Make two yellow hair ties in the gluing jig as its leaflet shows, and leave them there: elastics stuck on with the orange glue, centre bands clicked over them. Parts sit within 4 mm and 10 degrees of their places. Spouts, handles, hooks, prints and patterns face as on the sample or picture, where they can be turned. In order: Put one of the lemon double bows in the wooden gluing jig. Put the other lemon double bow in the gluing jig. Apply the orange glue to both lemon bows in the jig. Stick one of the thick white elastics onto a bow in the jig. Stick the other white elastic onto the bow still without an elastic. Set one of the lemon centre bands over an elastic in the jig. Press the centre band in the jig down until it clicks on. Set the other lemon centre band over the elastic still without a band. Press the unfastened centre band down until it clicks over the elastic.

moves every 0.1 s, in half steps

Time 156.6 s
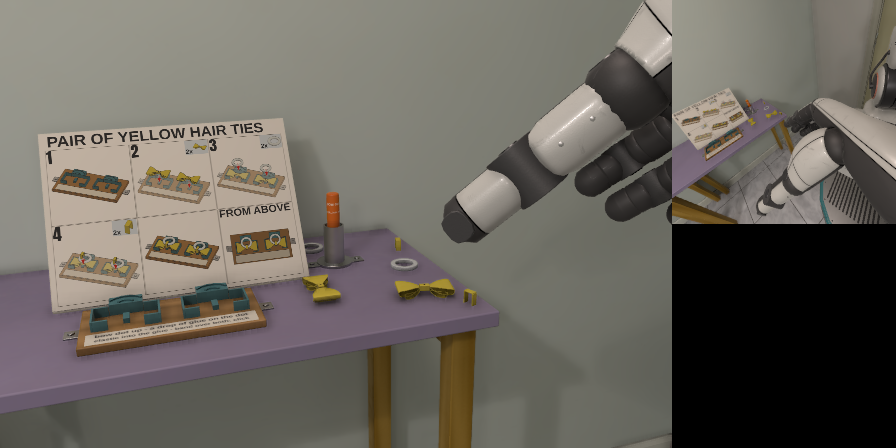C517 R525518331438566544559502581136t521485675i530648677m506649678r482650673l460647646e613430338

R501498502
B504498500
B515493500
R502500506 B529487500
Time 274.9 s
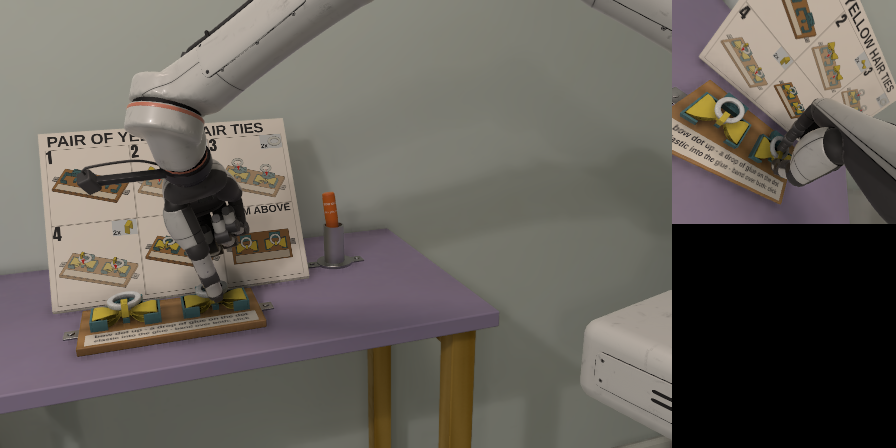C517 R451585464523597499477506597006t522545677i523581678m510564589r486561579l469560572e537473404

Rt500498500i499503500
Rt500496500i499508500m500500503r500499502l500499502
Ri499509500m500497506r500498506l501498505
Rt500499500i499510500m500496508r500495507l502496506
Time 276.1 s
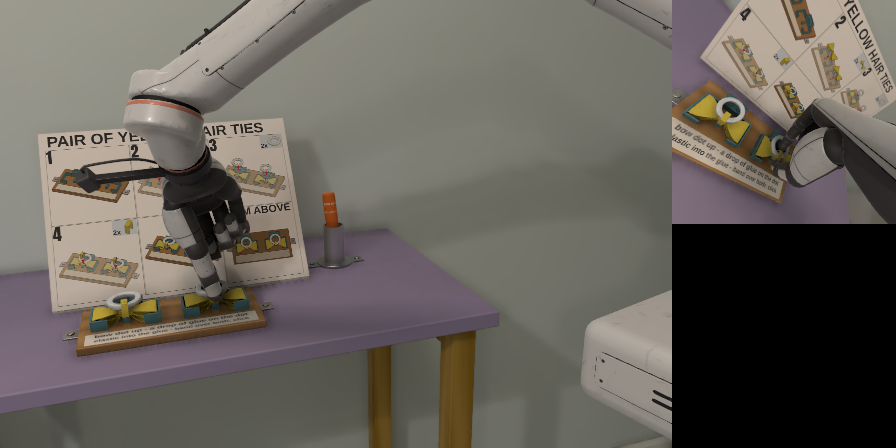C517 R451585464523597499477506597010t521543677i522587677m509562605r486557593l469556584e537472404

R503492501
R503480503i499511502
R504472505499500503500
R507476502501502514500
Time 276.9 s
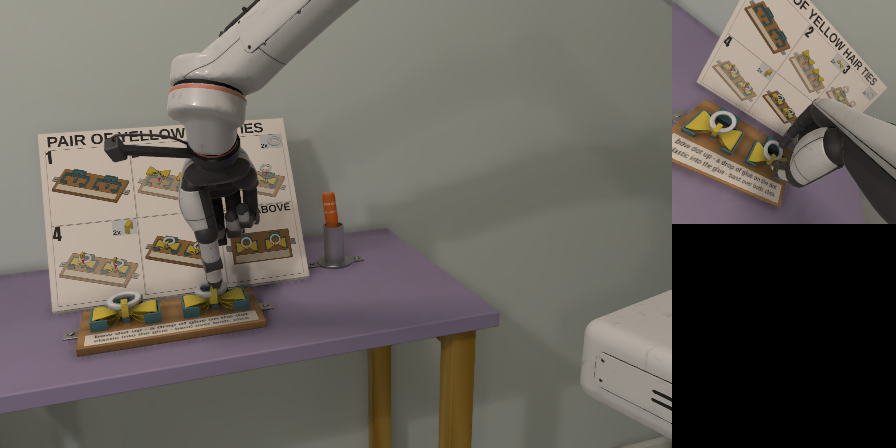C517 R452579464502600501477500597012t521543677i523591679m507561605r486557594l470556585e546460403

R504496499
R502496499500500500500m499500500
Ri501500500m499500500
hold
Ri501500500
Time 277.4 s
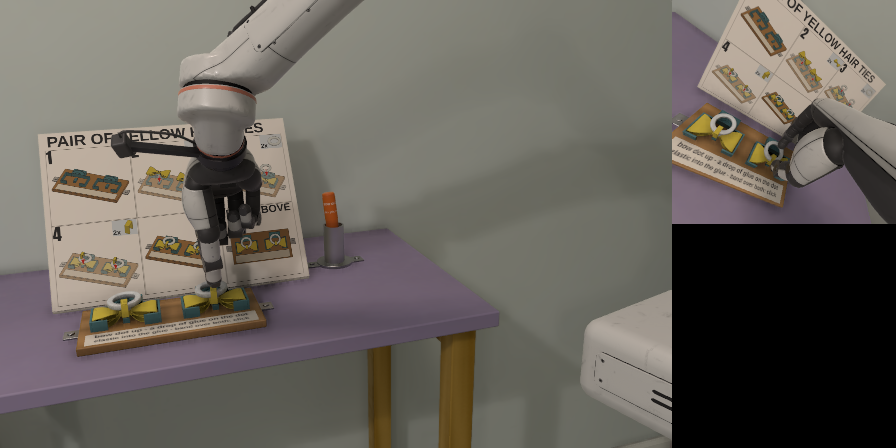C517 R452579464500600501477499597011t521543677i525589678m506562605r486557594l470556585e547459402

hold
Rm499500500
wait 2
Ri499500500m498497499
Ri498500500m499497499
Rm499497499
Rm500498500
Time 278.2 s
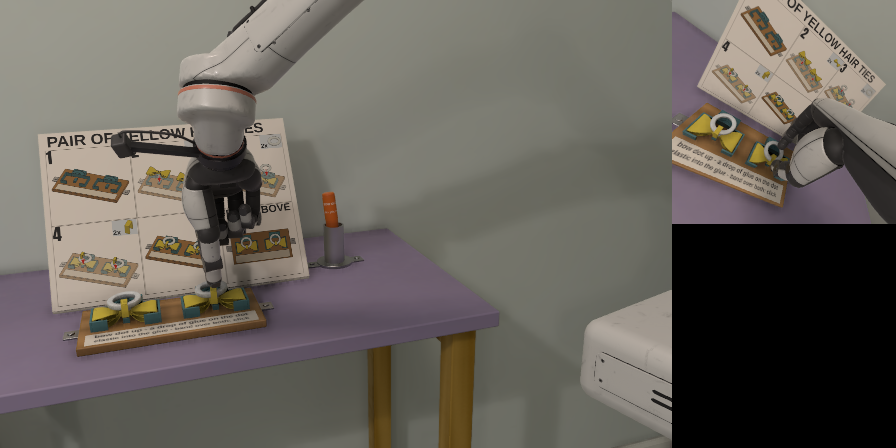C517 R452579464500600501477499597008t521543677i524588678m505558606r486557594l470556585e547459402

Ri498502500m500498501
hold
Rm500498501
Rm501498501
Ri498502500m501498501
Rm501499502
Rm501499502
Rm501499502
Rt500503500i500499500m501506497
R502500499t500506500i500497500m500507496
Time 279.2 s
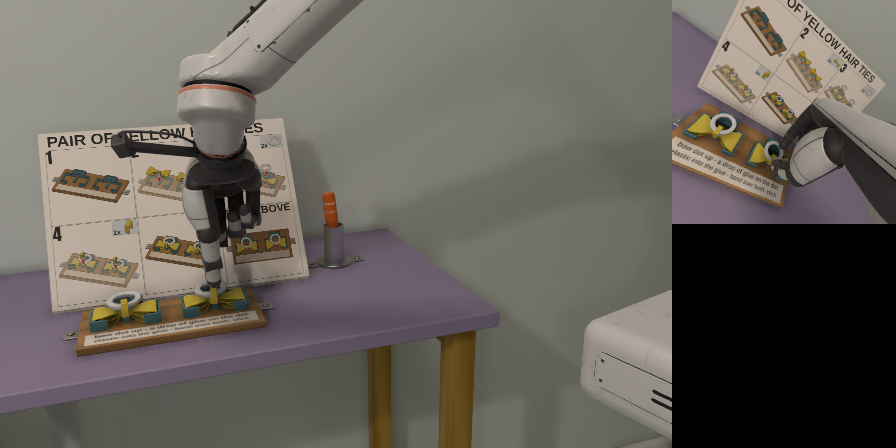C517 R452579464500600501477499597008t522545677i523589678m508558607r486557594l470556585e547459402

R502502499
Rt500505500i501496500
R502500499t500505500i501496500
R504500499
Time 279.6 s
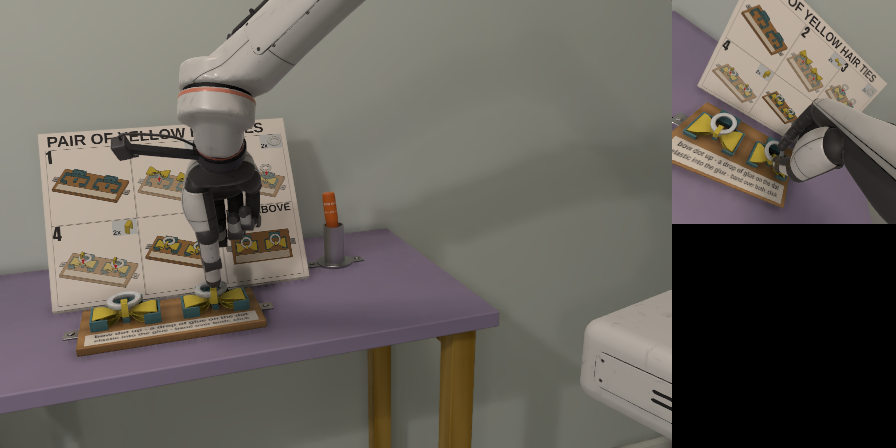C517 R452580464500600501477499597001t522551677i524585678m508562605r486557594l470556585e547460403

R504502499t500505500i500496500
Rt500505500i500496500
R502502499t500505500
Rt500505500i500496500
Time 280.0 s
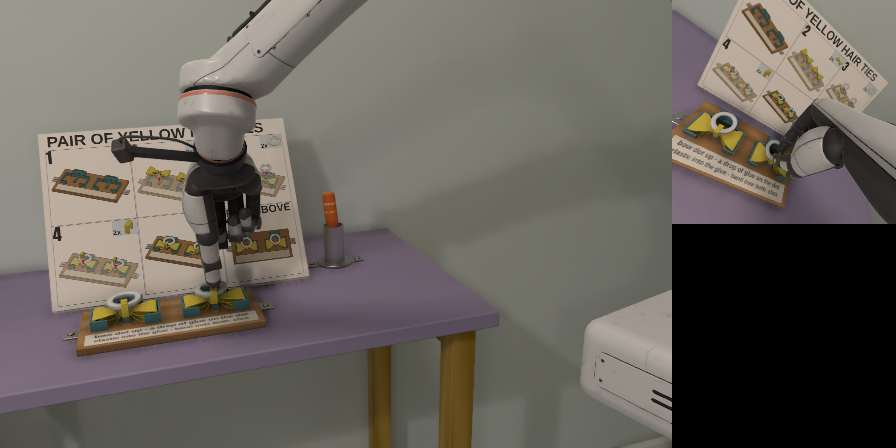C517 R452580464500600501477499597000t522557677i524580678m508562606r486557594l470556585e547460403

R502500499i499496501m501500500
Ri499496500
Ri500496500
Rt500505498i501495498m500500499l500500499
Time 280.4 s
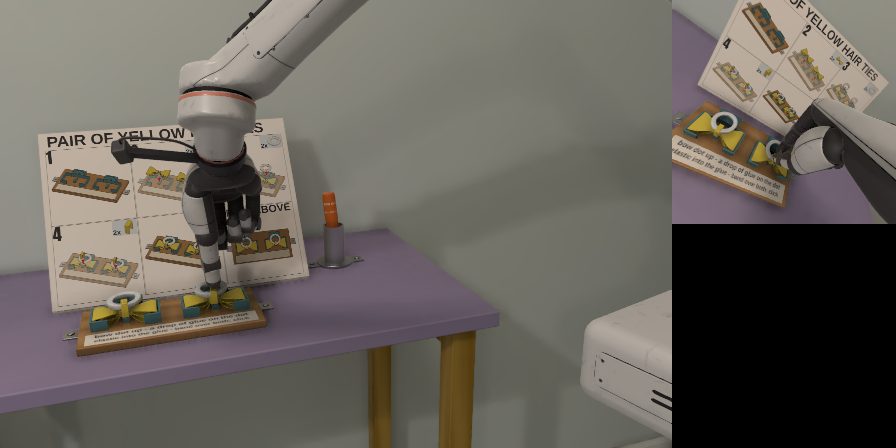C517 R452581464500600501477499597000t522559677i523577679m509562606r486557594l470556585e547460403

Rt500505498m500500497r500501497l500500497
Rt500504498m500500496
R503502497t500504499i501495499m500500496r500500496l500501497
R504504494m500500496r499501496l500501497
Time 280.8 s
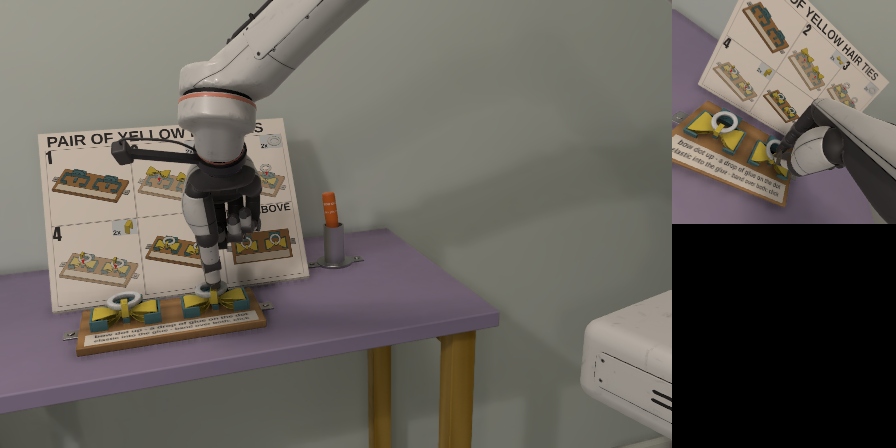C517 R452581464500600501477499597000t522559677i523577679m509562601r486557590l470556581e546460403

R504506494500496500500m500500496l500501497
R503506497500492500500r500501497
R504508499500490500500i500496498m500500498
R504512499500490500500t500508497i501492497
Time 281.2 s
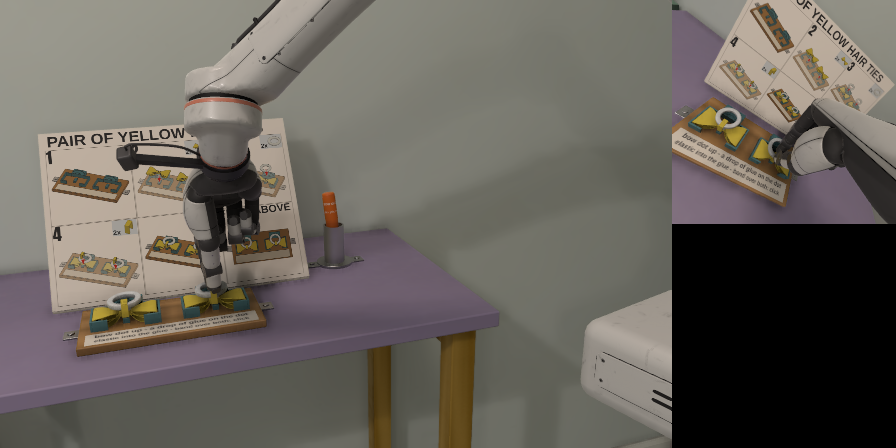C517 R452582463500600501471499596000t521559677i523576678m509562597r486558586l469557579e547460403

R504518499500492500500t501513495i502487495m500500497r500501498l501500498
R506524498t501514495m500500496r499501496l501501497
R507532497m500500496l501501497
R509538496m500500496r499501496l500501497
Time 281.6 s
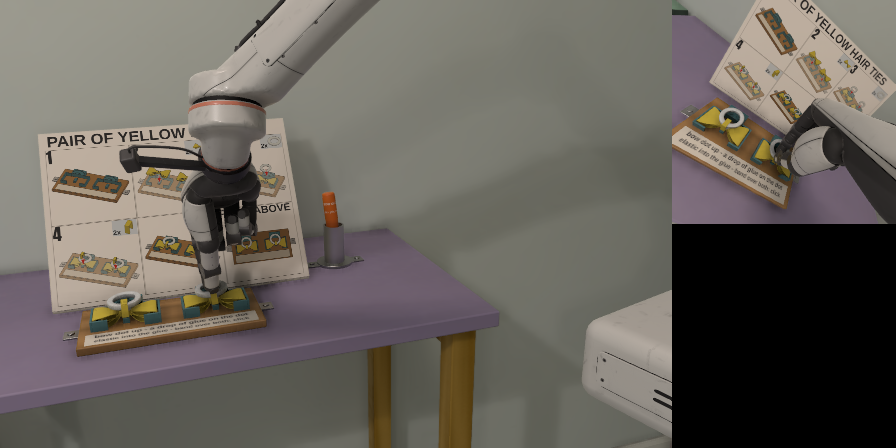C517 R451583463499600502469498595000t521560676i523575678m509562593r486559583l470558575e547460403

R511538496m500501496r500501497l500501497
R512538497
Rm500501498r500502498
hold
hold
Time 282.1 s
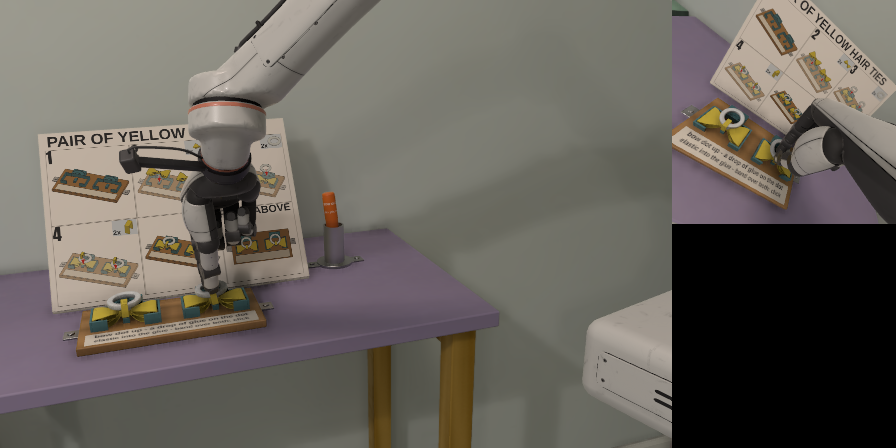C517 R451583463499600502469498595000t521560676i523575678m509564590r486561580l469559573e547460403

R514540499
hold
R517542500
hold
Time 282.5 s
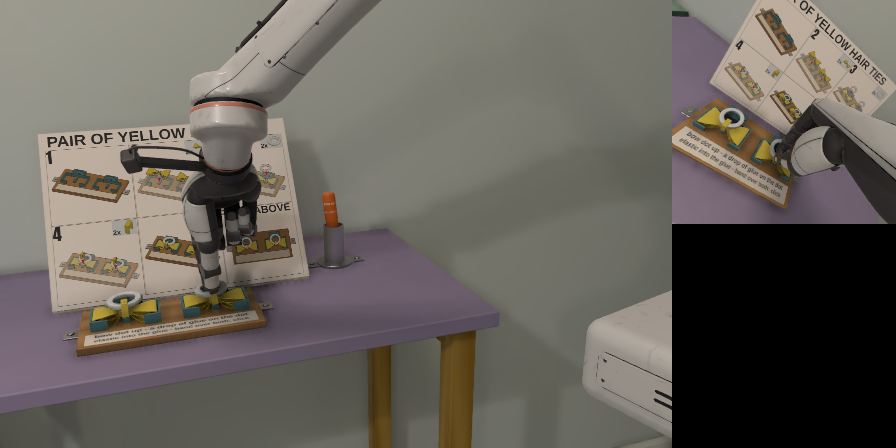C517 R451583463498600502469498595000t521560676i523575678m509564589r486561580l469559573e547460403

R517542500
R516542498
hold
hold
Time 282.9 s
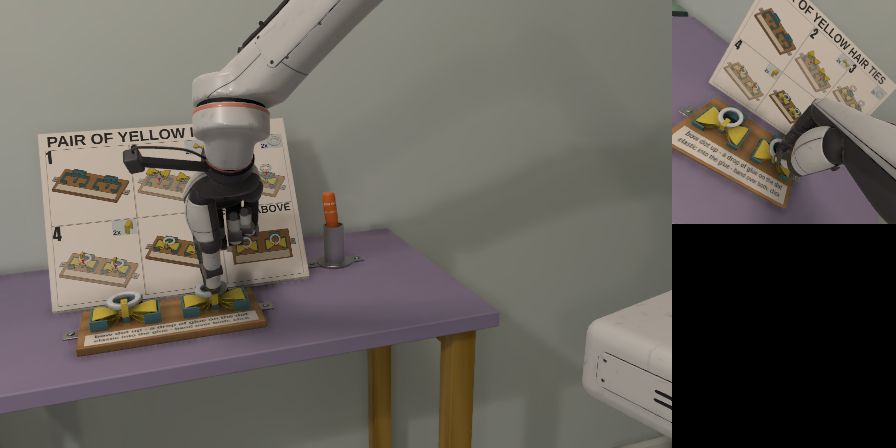C517 R451583463498600502469497595000t521560676i523575678m509564589r486561580l469559573e547460403

R513518499t501509497i501492497
R508494499t500487501i499512501m500500503r500499502l501499502
R507464497499502498500t500462503i498531502m500498510r500497509l501497507
R507432491504502505500t501455501i498538501m500498514r500497512l502496508
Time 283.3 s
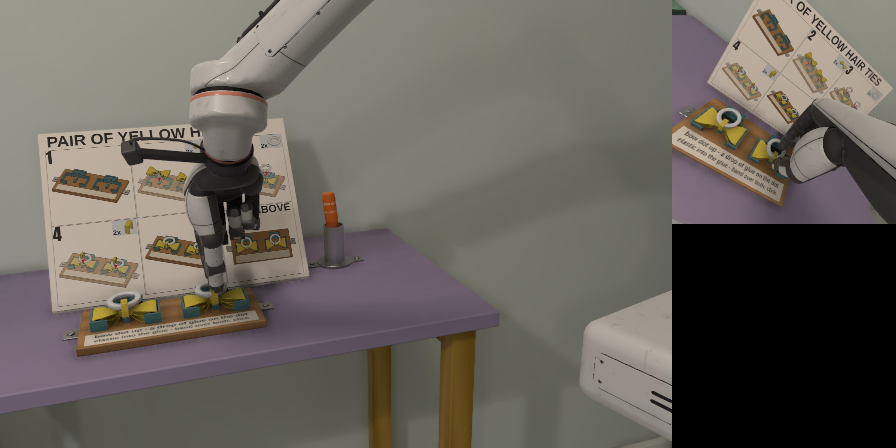C517 R452578463499600502470498595021t521537679i522596680m509562596r486559585l469557577e549458402

R516426474514504514500t500465499i499535499r500498509l501498509
R527442459521506520500t500483498m500500506r500499506
R537450447521504526500t500493499l500500502
R543450444519500531500l500500501
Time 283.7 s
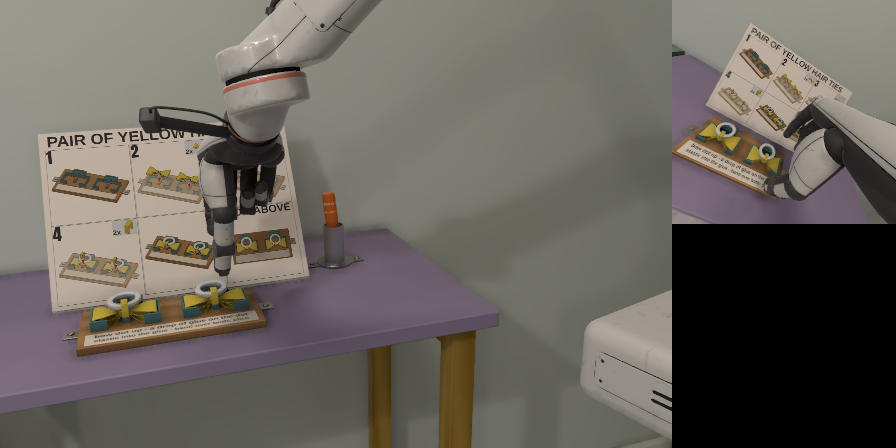C517 R457565455482597516474480594059t521511677i521622678m509562605r486557594l470555584e559447394

R551452443513494533500
R552460447508492531500
R537476464504494520500
hold
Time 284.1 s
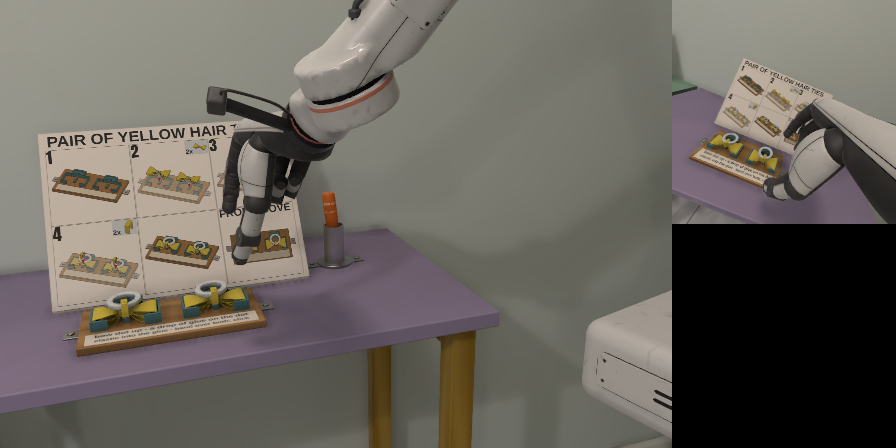C517 R464557446464591520475469592060t522510677i521622678m509562605r486557594l470555584e573438388

R502502499
hold
hold
hold
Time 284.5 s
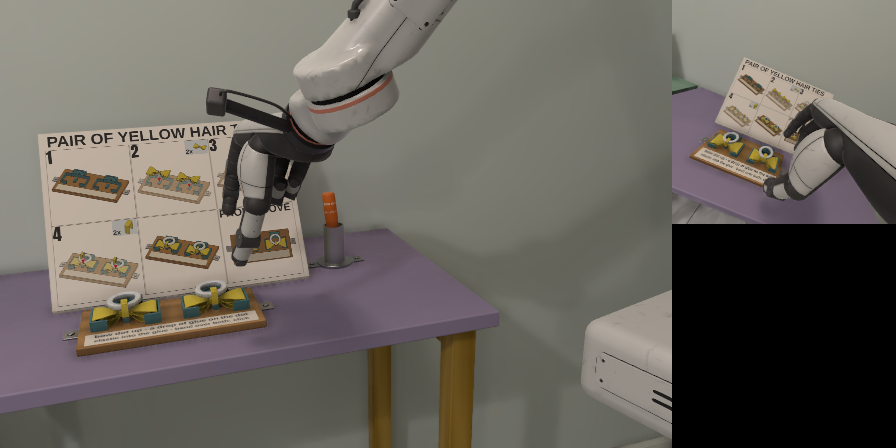C517 R464558446464591520475470592060t522510677i521622678m509562605r486557594l470555584e573438388

hold
hold
hold
hold
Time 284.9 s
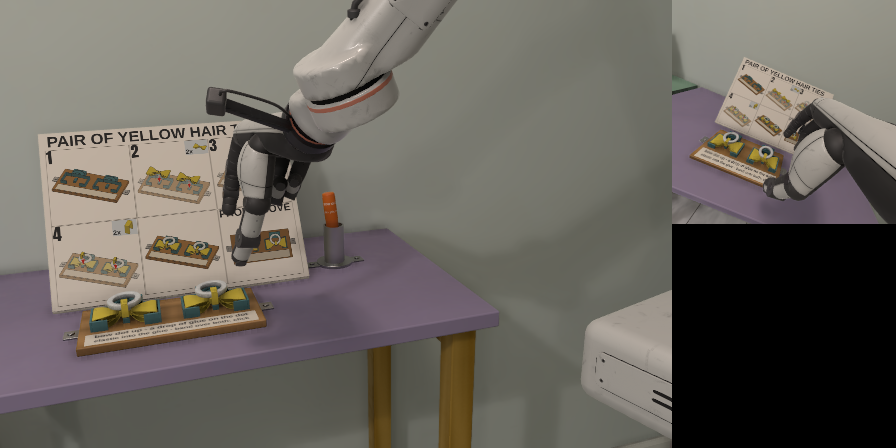C517 R464558446464591520475470592060t522510677i521622678m509562605r486557594l470555584e573438388

hold
hold
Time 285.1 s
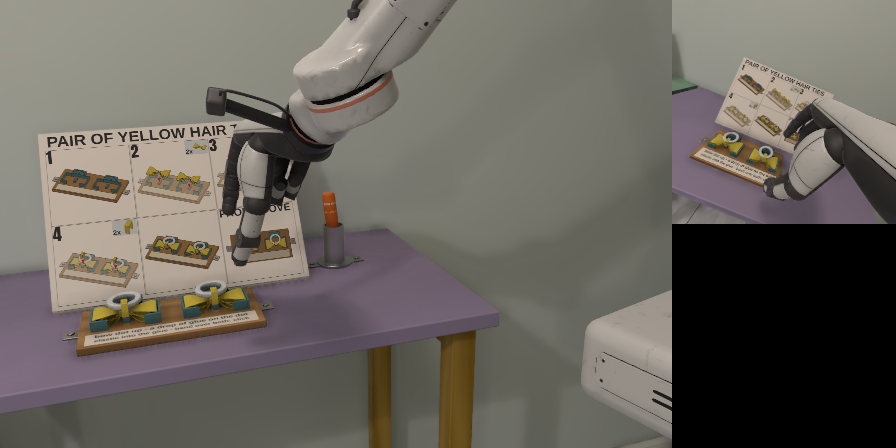C517 R464558446464591520475470592060t522510677i521622678m509562605r486557594l470555584e573438388

hold
hold
hold
R502498499
done
